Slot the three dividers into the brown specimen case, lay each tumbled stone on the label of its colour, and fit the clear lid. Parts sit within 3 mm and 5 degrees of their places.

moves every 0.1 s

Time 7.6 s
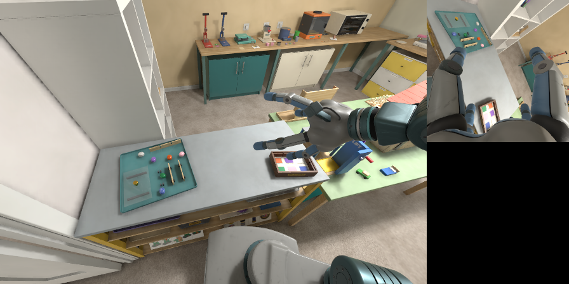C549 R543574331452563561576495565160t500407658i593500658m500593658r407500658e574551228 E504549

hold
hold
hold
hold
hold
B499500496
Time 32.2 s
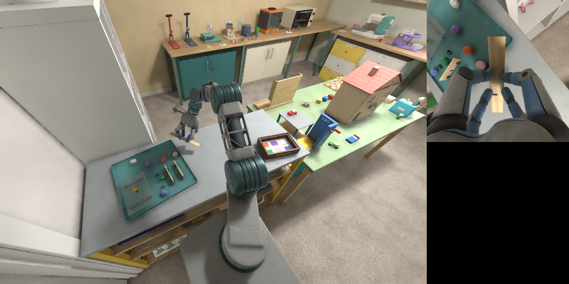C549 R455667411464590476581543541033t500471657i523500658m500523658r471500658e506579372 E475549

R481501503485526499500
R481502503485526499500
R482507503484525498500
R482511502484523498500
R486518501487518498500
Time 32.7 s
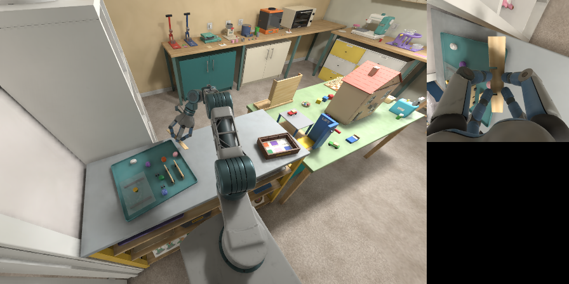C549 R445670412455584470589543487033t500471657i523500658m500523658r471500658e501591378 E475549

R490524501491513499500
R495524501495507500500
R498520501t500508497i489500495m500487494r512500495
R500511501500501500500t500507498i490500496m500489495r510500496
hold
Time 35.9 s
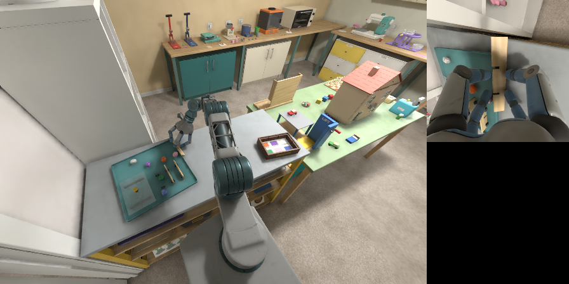C549 R442682412452582468587540472048t500467657i533500657m500534657r467500657e499601381 E475549

R500499500
hold
Ri502500501
hold
Rm500501500
Ri501500500
hold
R498500499m500500499
R497500498m500499500
R496500497i501500500
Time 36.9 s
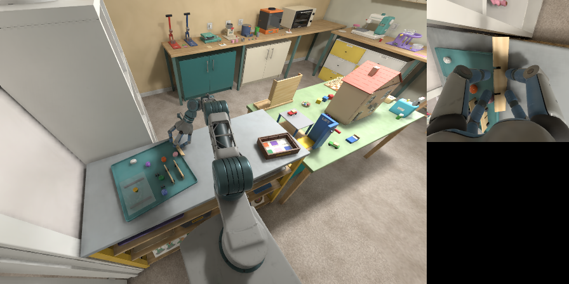C549 R441681412452582468587540472049t500467657i534500658m500534658r467500657e499601381 E475549

R495500497i499500500
R495500497i499500500m500499500
R496500497
R496500497
R497500498
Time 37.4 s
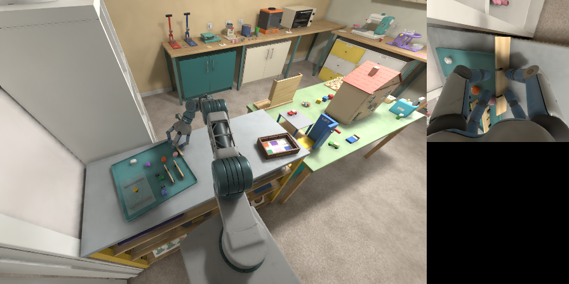C549 R439681410452582468587540472048t500467657i534500658m500534658r467500657e497599380 E475549

R497500498
hold
hold
hold
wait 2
R499500500
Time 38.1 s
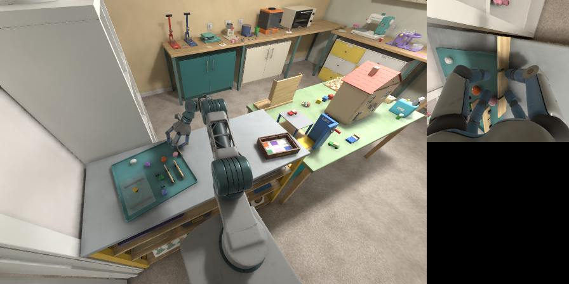C549 R438681410452582468587540472048t500467657i534500658m500534658r467500657e497598380 E475549

hold
R499500499
R499500499
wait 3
R499500499i499500499
hold
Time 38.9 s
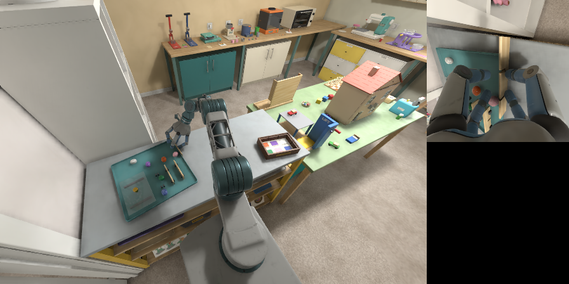C549 R438681410452582468587540472048t500467657i533500658m500534658r467500657e497598379 E475549

R499500499m500499499
hold
R500500500
R501499501
R502498501500500499500i499500500
R502497501502500497500
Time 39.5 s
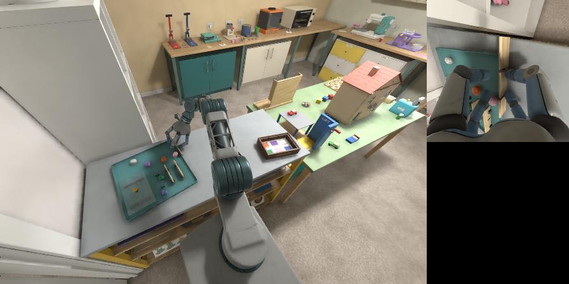C549 R438681410453583469588539472047t500467657i533500657m500533657r467500657e497598379 E475549

R500496500504500494500
R499493500507500490500
R499492499509500487500i501500500
R499491499510500485500e483469479
R500490499510500484500e482474478
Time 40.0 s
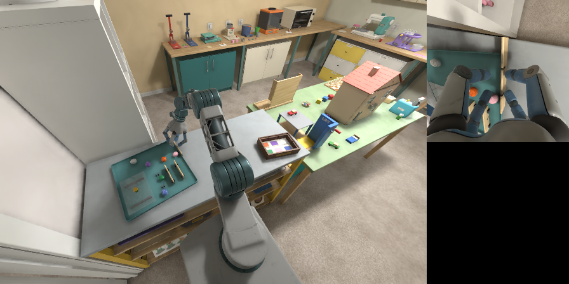C549 R438678410471594481594524477047t500467657i533500657m500533657r467500657e490583372 E475549

R500490500510500484500
R499491499510500485500
R498492499510500486500
R499492500509500487500
R500493500507500489500
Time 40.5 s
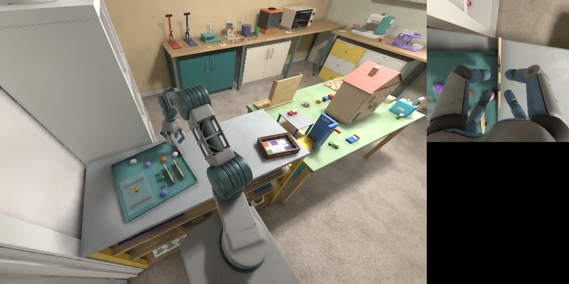C549 R439673410495600497598504479047t500467657i533500657m500533657r467500657e480574361 E475549

R499496499505500492500
R500498500
hold
hold
hold
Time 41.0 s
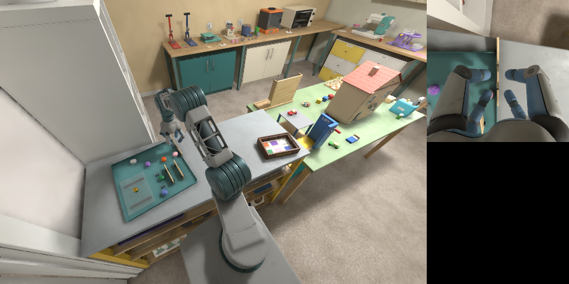C549 R439673410500600500598500479047t500467657i533500657m500533657r467500657e477574359 E475549

R500507500t500504500i496500500m500496500r504500500
R501514501
R501517501t500504500i496500500r504500500
R501516500t500504500i496500500m500496500r504500500
R500512500t500504500i496500500r504500500
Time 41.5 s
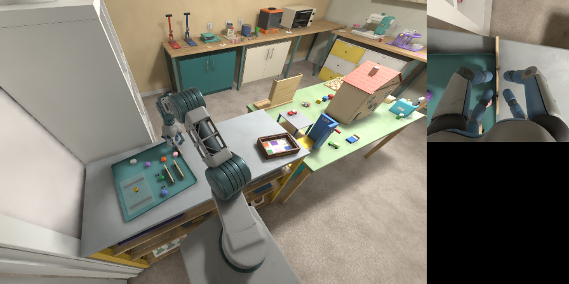C549 R439680410500600500598500479037t500472657i528500657m500528657r472500657e475577360 E475549

R500507500t500504500i496500500m500496500r504500500
Rt500505500i496500500m500496500r504500500
Rt500504500i496500500r504500500
Rt500505500i496500500m500496500r504500500
Rt500505500i496500500m500496500r504500500
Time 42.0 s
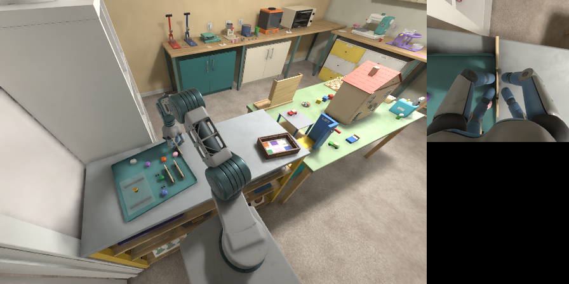C549 R439681410500600500598500479025t500479657i523500657m500523657r478500657e475577361 E475549

Rt500505500i496500500r504500500
Rt500505500i496500500m500496500r504500500
Rt500505500i496500500m500496500r504500500
Rt500505500i496500500r504500500
Rt500505500i496500500m500496500r504500500
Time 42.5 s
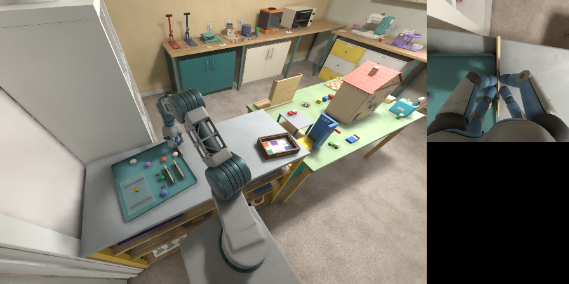C549 R439681410500600500598500480013t500486658i517500657m500518657r483500657e475577361 E475549

Rt500500499i496500500m500496500r504500500
Rt500499499i501500500m500496500r504500500
Ri501500500m500501500r505500500
Rt500507497i492500496m500494496r507500496
Rt500513495i483500492m500485492r515500491
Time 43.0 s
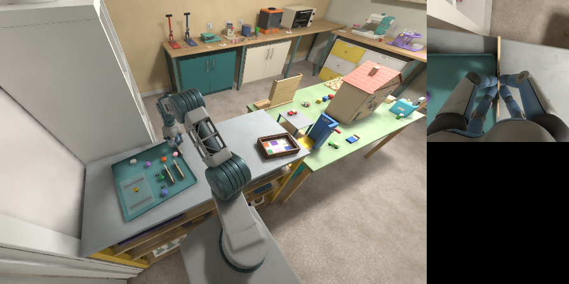C549 R439681410500600500598500479010t500487657i516500657m500516657r486500658e475577361 E475549

Rt500514493i480500489m500481489r518500488
Rt500513493i480500488m500481489r520500487
Rt500514492i479500487m500480488r521500486
Rt500514492i478500487m500480488
Rm500479488
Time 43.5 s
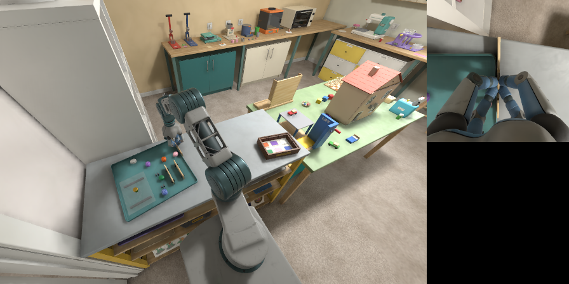C549 R439681410500600500598500479006t500489656i514500656m500514656r488500656e475577361 E475549

Rt500515492r521500487
Ri477500486m500478487
R500499500t500516491i476500485r522500486
R500497500m500477486
R500492500
R500484500
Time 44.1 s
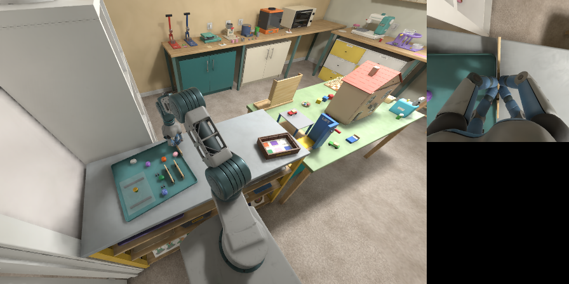C549 R439678410500600500598500479006t500489656i514500656m500514656r488500656e476577360 E475549

R501475500
R505462500501499500500
R513457499504497501500
R530464498510493502500
R545476497515490503500
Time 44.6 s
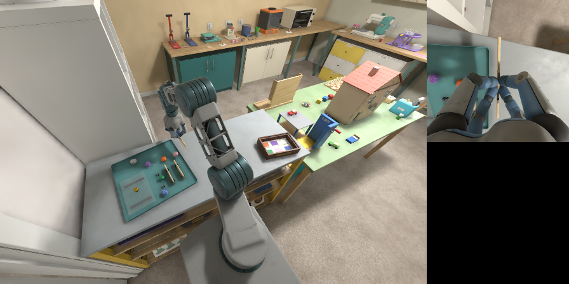C549 R448660410497599511599504487006t500489656i514500656m500514656r488500656e484564352 E475549

R553486496518489503500
R555492496519489502500
R555495496518488501500e548481472
R555496497516488499500
R556497497513489496500
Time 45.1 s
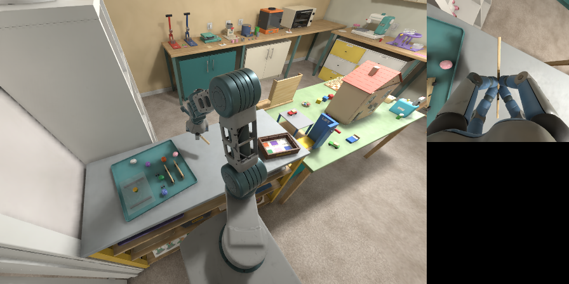C549 R477656409489590541599507511006t500489656i514500656m500514656r488500656e509551336 E475549

R554498497510489494500t500517490m499478486
R554498498507489492500
R555499498504490490500
R554500498502490488500m499478486
R553500498500489487500i475501484m499478486
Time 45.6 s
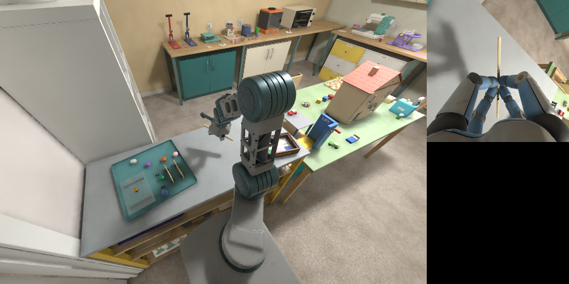C549 R507655408496587549594488531006t500489656i514500656m500514656r488500656e525548328 E475549

R554500499500490487500m499478486
R555500498500490488500m499478487r521501487
R554500498500490488500m499478487r521501487
R554500499499490488500m499478487r521501487
R554501499498490488500i475501484m498478486
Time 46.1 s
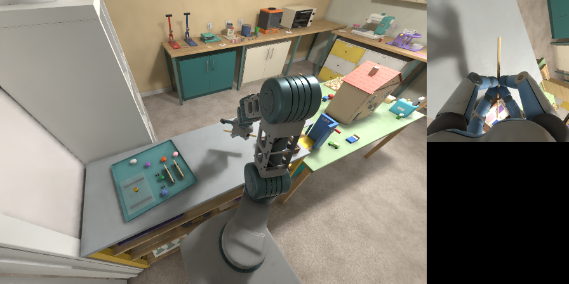C549 R536655407506588548581468548006t500489656i514500656m500514656r488500656e536548325 E475549

R554501499496490489500i475501484m498478486
R555502499493490491500i475501484m498478486r521501487
R555503500490490494500i475501484m498478486r521501487
R555505500486490496500i475501484m498478486r521501487e530508515
R554506500484490498500i475501484m498478486r521501487
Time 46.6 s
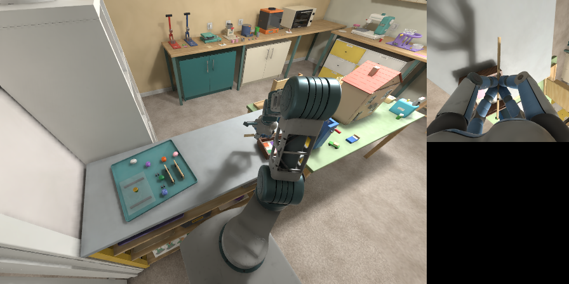C549 R566658407509594533566470569006t500489656i514500656m500514656r488500656e549550329 E475549

R554507500483490500500t499517489i475501484m498478486r521501487
R553509500482491502500i475501484m498478486r521501487
R551512500482491502500i475501484m498478486r521501487
R545515500485492502500i475501484m498478486r521501487
R529516501490495501500i475501484m498478486r521501487
